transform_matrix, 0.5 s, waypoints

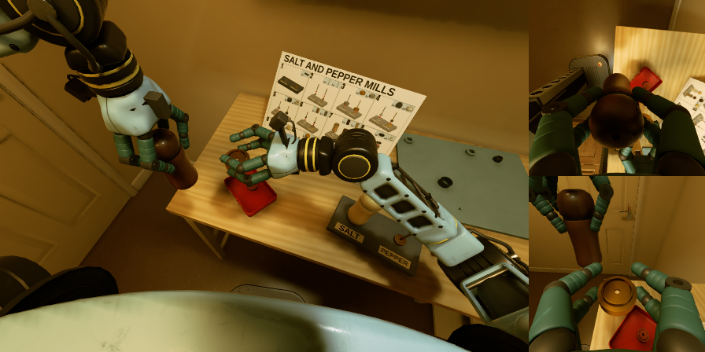R 375 104 273, 12 94 -31, 99 -13 1, 35, tips 19 -26 131, 19 26 131, -19 31 132, -19 -30 132. L 326 210 322, 1 -3 -100, 99 -13 1, 35, tips 19 26 131, 19 -26 131, -19 -27 131, -19 27 130. Base. Camera 121 13 608, 53 7 -84, 13 -99 0
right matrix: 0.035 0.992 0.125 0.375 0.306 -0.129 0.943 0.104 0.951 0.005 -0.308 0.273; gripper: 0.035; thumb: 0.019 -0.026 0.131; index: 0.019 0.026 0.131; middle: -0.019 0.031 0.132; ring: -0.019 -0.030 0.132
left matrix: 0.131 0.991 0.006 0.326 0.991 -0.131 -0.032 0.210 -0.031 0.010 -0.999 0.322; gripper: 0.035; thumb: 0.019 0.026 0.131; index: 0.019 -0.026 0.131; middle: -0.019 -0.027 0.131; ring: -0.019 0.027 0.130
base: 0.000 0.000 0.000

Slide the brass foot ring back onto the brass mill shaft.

right matrix: 0.036 0.992 0.124 0.375 0.305 -0.129 0.943 0.104 0.952 0.004 -0.308 0.274; thumb: 0.019 -0.025 0.130; middle: -0.019 -0.012 0.114; ring: -0.019 0.012 0.114
left matrix: 0.130 0.991 0.005 0.327 0.991 -0.130 -0.031 0.209 -0.030 0.009 -1.000 0.322; gripper: 0.020; thumb: 0.018 0.017 0.129; index: 0.020 -0.011 0.127; middle: -0.018 -0.007 0.125; ring: -0.018 0.006 0.123
base: -0.015 -0.132 -0.002
